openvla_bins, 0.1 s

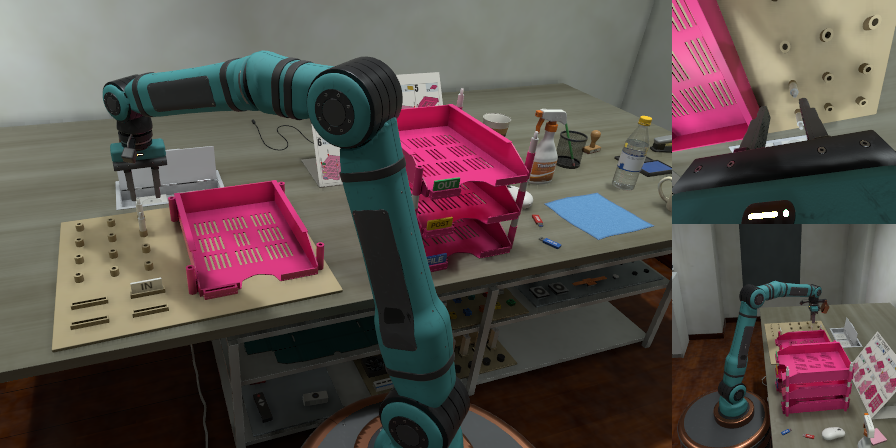R -435 -70 1266, -3 85 52, -93 16 -32, 42. Camera 734, 4 -85 -52

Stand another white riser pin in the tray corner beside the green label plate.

127 131 129 128 128 128 97
